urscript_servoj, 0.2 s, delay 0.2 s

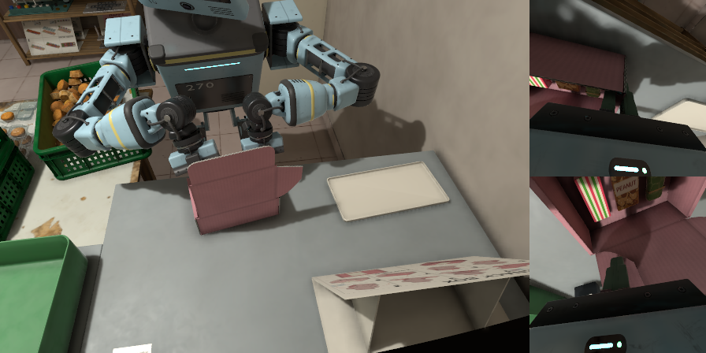R joints 113 25 -67 102 62 -90 68, 592 -60 142, 49 19 -85, -8 98 17, 0. L joints 118 32 -88 118 69 -92 92, 488 103 48, 34 3 -94, -9 100 0, 9. Torso joints 363. Base. Camera 1128 -11 808, -64 11 -76, 20 98 -2
servoj([1.9692, 0.4435, -1.1773, 1.7723, 1.0867, -1.5703, 1.1874]) # right
rq_move(255) # right
servoj([2.0666, 0.5511, -1.5351, 2.0676, 1.2082, -1.6121, 1.5979]) # left
rq_move(235) # left
set_torso([0.363])
set_base([0.000, 0.000, 0.0000])

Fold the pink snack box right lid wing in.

servoj([1.9794, 0.5098, -1.1754, 1.9076, 1.1539, -1.6330, 1.2457]) # right
rq_move(172) # right
servoj([2.0689, 0.5528, -1.5324, 2.0714, 1.2090, -1.6081, 1.5891]) # left
rq_move(255) # left
set_torso([0.362])
set_base([0.000, 0.000, -0.0001])
